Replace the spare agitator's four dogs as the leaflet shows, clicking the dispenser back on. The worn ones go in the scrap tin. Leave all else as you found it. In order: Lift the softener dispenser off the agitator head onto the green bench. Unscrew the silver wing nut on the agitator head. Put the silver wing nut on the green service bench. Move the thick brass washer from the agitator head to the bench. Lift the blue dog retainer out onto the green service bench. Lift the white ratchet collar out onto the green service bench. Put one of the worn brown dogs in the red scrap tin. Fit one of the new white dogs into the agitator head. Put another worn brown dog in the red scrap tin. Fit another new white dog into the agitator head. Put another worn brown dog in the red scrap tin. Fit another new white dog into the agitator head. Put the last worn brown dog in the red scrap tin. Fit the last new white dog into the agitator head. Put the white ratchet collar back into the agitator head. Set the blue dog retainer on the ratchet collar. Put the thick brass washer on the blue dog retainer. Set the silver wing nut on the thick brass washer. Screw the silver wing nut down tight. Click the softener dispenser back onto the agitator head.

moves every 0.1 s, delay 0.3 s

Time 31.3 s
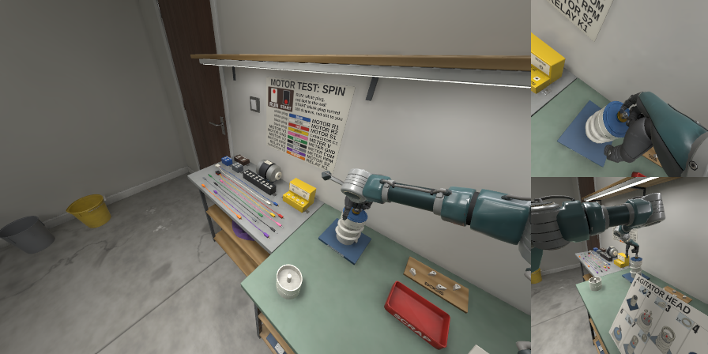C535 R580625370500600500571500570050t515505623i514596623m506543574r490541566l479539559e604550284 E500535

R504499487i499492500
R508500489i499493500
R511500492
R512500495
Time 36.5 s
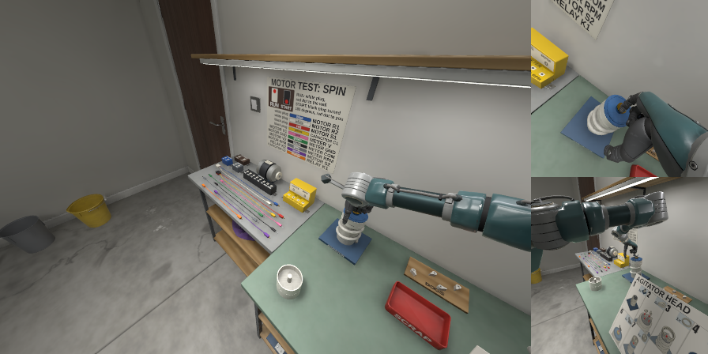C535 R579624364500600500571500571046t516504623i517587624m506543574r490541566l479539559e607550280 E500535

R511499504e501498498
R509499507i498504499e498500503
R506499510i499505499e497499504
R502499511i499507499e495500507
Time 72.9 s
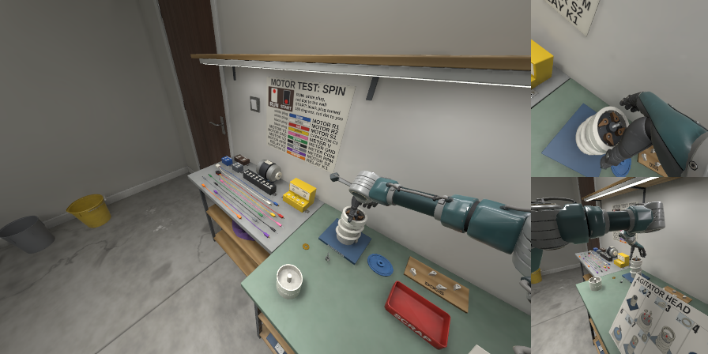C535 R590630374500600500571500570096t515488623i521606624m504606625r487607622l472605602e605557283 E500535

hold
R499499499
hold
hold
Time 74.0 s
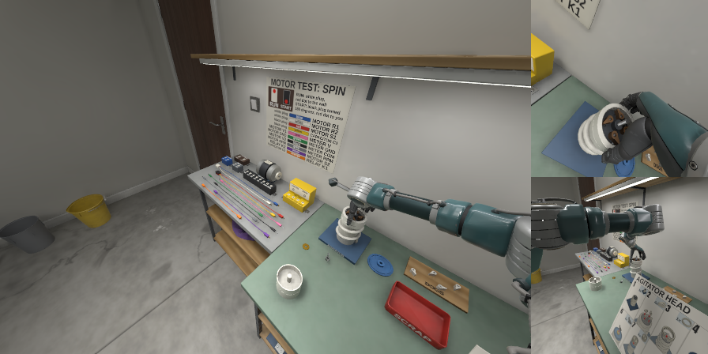C535 R590635374500600500571500570087t515497624i521599624m504599625r487598622l472599605e605559284 E500535

Rt500523502i499483502m501496501
Rt501524501m501494500
R499499499m500493500r500497500
Ri499483502
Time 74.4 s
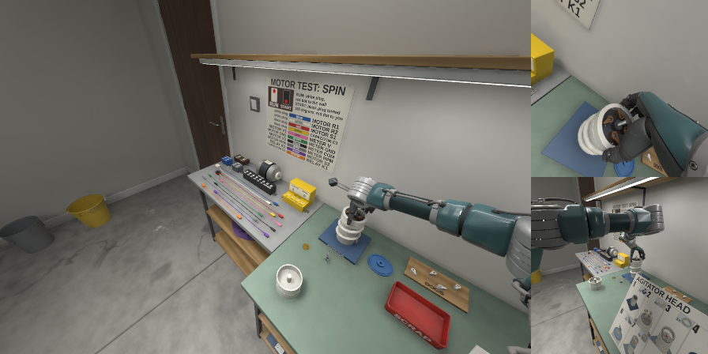C535 R589635374500600500571499570086t515498625i521599625m504599625r487593622l472593608e605559284 E500535

hold
Rr500497500
hold
R499498499
R499492499
R499485499
R499478498e502491497
R499474498e502489497
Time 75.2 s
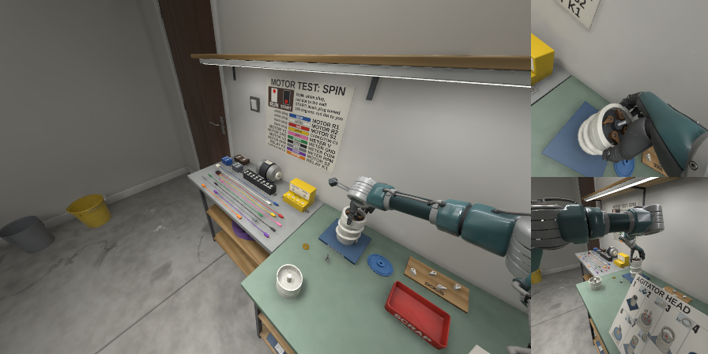C535 R590635374500600500571500570086t515498625i521599625m504599625r487592621l472593608e605559284 E500535

R498472499e501489498
R498472497e503490495
R494474489500503500500e504492494
R490477478500508500500t499523500r501497500e505491492
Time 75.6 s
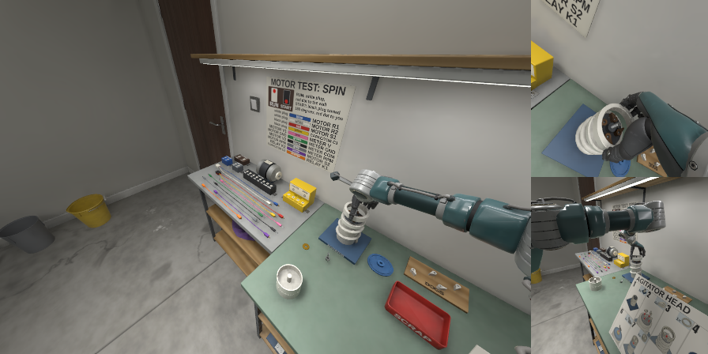C535 R590627374500600500571499570086t515498625i521599625m504599625r487592621l472593608e606555282 E500535

R483487463500513500500e506495491
R479495453500517500500e507498490
R477504448500519500500e505501493
R477512450500519500500e502505498
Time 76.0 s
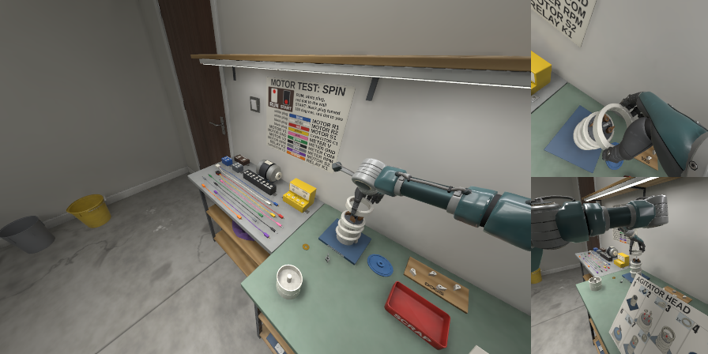C535 R587616368500600501576499565086t515498625i521599625m504599625r487592621l472593608e608550279 E500535

R480527456499516500500e500510502
R483539462499514500500e498514505
R485546466499512501500e496516507
R485546468499512501500t501523501i500485501m500495500
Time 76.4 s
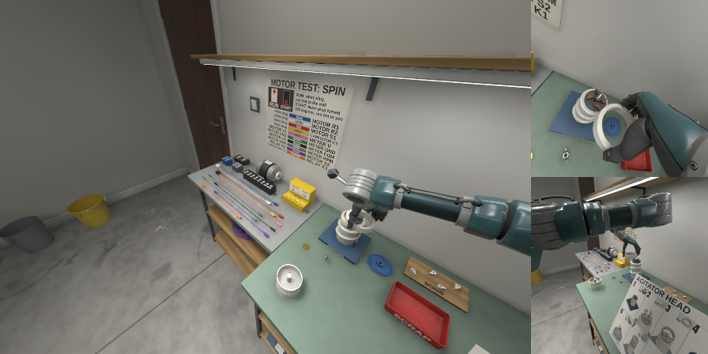C535 R579618350501600501589499546086t514498624i521599625m504598625r487592621l472593608e610551277 E500535

R485546468500511500500
R485546468500511500500
R486546469500511500500
R487546472500510500500e489523511
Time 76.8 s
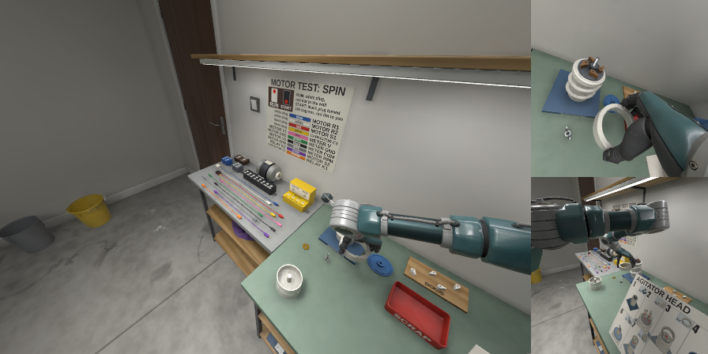C535 R573635336500600500596500528086t514498624i521598625m504598625r487592621l472593608e608558280 E500535

R490544479500508500500
R494539487500505500500
R497533493
R499527497
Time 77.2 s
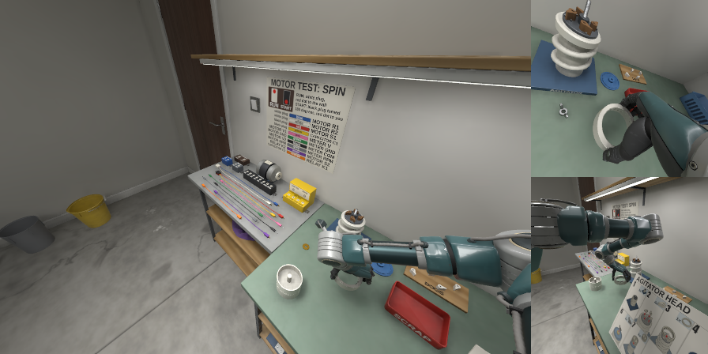C535 R567654323500600500599499513086t514498624i522598625m504598625r488592621l472593608e604568284 E500535

R499519499
R499511499
R499504500500500500500t502523501i499485502
R499501499
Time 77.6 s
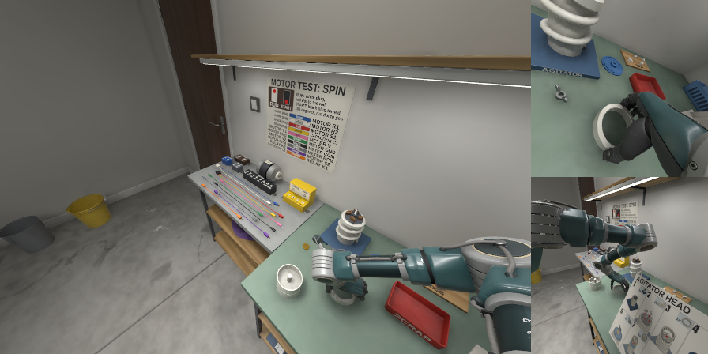C535 R566669320501600500600499508086t514498624i522598625m504598625r488592621l472593608e601576287 E500535

hold
hold
R500499499t501516501i499489501m500496500r500499500l500501500
Rt500505501i500497501m500499500
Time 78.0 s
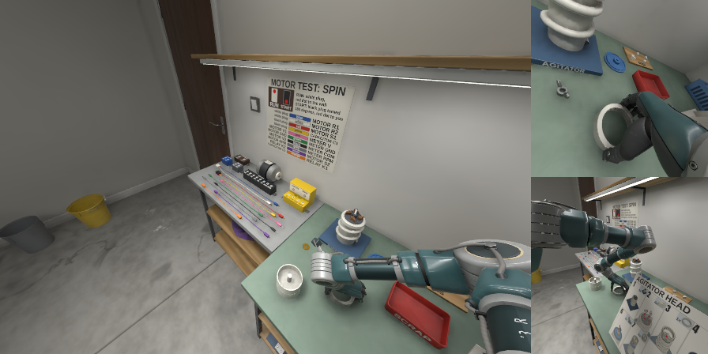C535 R566672320500600500600500508086t515498624i521598625m504598625r488592621l472593608e600578287 E500535

R499498499t500499500i500501500m500501500r500501500
Rt500499500i500501500m500502500r500502500l500501500
Rt500499500i500502500m500502500r500503500l500502499
Rt500498500i500502500m500503500r500503500l500502499
Rt500494499i500503500m500506500r500508500l500507497
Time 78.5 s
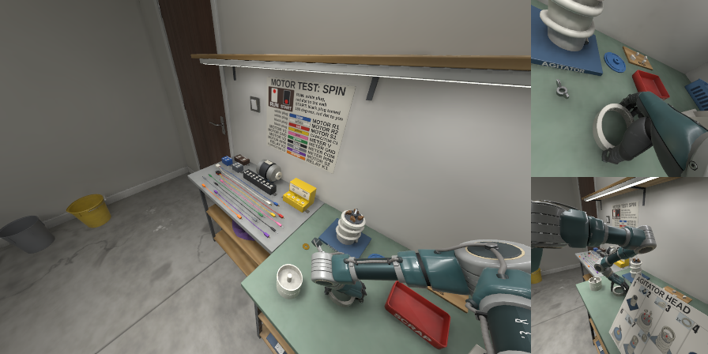C535 R566672320500600500600500508089t515496624i521600625m503599625r487593621l472593608e600578287 E500535

Rt500494499i500504499r500511500l499511495
Ri500503500m501503500
hold
hold
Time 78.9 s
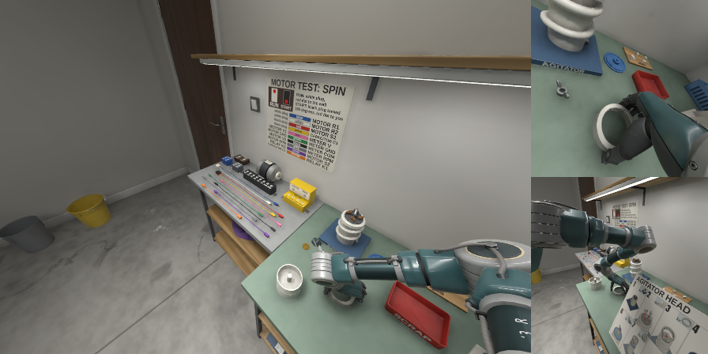C535 R566672320500600500600500508096t515492624i521603625m503604625r487599622l473596606e600578287 E500535

hold
hold
hold
hold
hold
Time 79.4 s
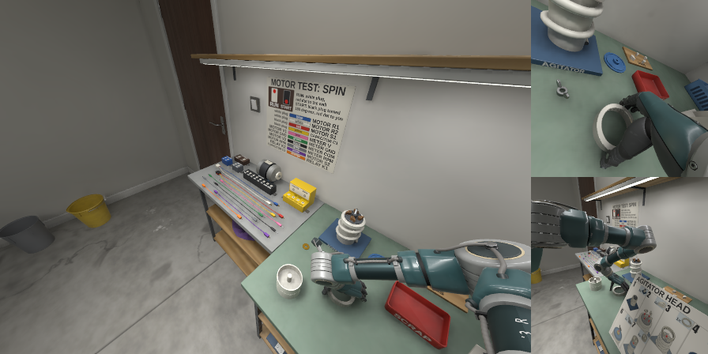C535 R566672320500600500600500508096t515489623i521606624m504606625r487606621l472603603e600578287 E500535

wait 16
R499489499e502492500
R499479499e504487499
R499476500
R499480499
R500488499
R500495499
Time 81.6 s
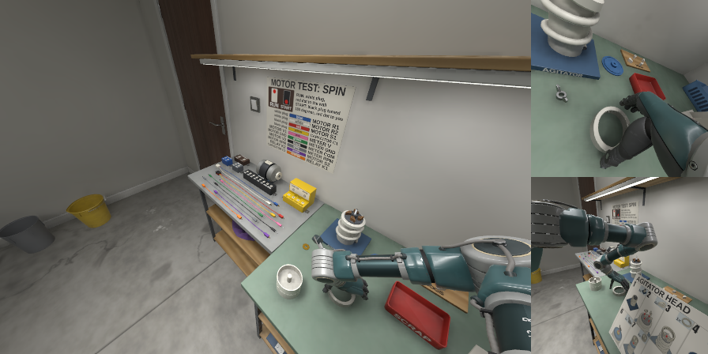C535 R566666320500600500600500508096t515489623i521606624m504606625r487606621l472603603e601575287 E500535

hold
hold
hold
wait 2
R498500500
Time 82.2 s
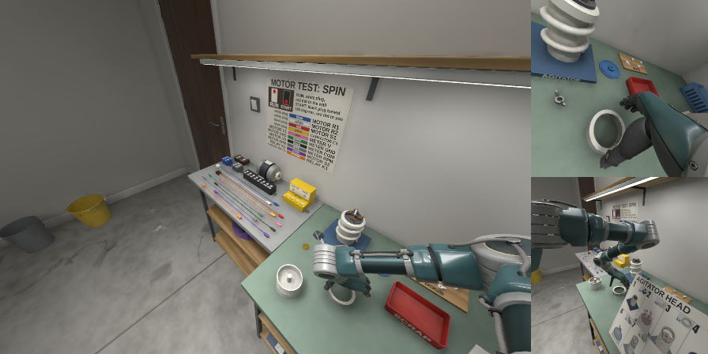C535 R566662320500600500600500509096t515489623i521606624m504606625r487606621l472603603e602572286 E500535

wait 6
Ri499500500m500490500r500497501
Ri497500500m500466493r500477499l501488505
Rt500499500i495500500m501445471r501443481l505457503
Ri495500500m502451457r502440455l507438480
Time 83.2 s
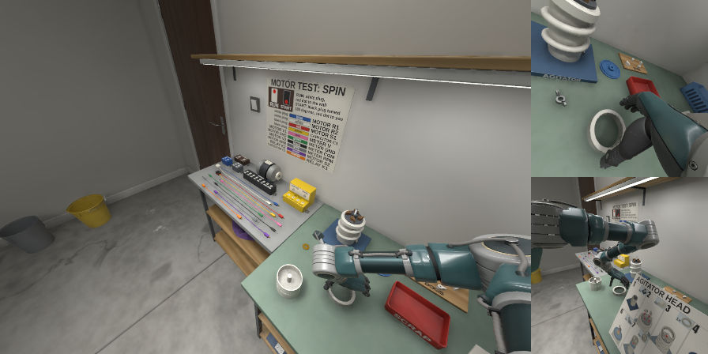C535 R566663320500600500600500509096t515489623i521606624m504604625r487605622l472603603e602573286 E500535

Rm502473461r503461451l506451454
Rm501492479r502488467l502479455
Rm500497492l501498477
Rm500500495l500501493
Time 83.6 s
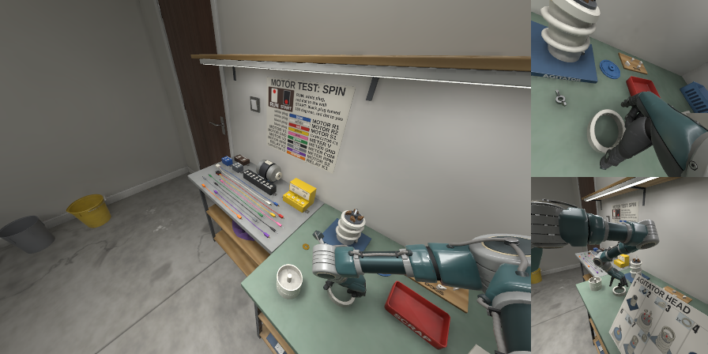C535 R566663320500600500600500508074t515488623i516605624m506547591r489544591l478547597e602573286 E500535

Rr500501495l500501497
hold
R501496500500499500500t500504501i500491502
R504487506500496500500t500509502i500485502
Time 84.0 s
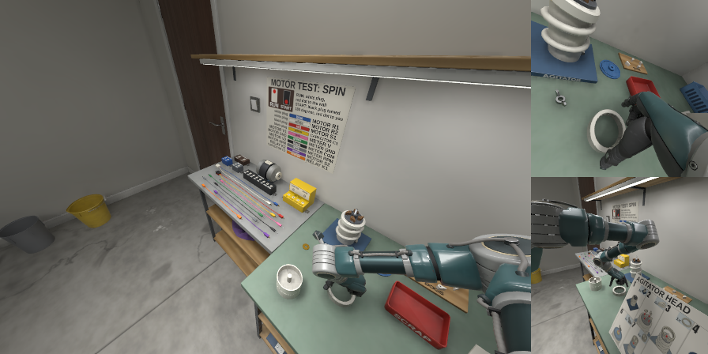C535 R566663320500600500600500509072t515488623i515605624m506543576r490539570l479538562e602573286 E500535

R507477513500492500500t500511501i500484501
R510466519500488500500t500513500i500488500
R512459523500485500500t500511500i500489500e513474487
R513455525500484500500t499511500i499488500
